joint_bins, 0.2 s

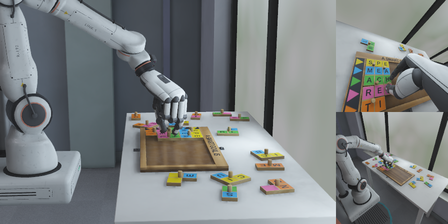R joints -24 -13 134 -54 51 69, 482 99 45, -2 6 -100, 85 -53 -5, 7, tips 21 46 177, 22 87 178, 9 60 102, -14 57 91, -31 56 83. Torso joints 304. Base. Camera 384 -1474 448, 6 97 -22, 100 -6 0

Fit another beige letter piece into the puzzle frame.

128 124 123 131 136 118 13 128 128 128 128 128 128 127 128 129 128 128 129 128 128 129 128 128 128 128
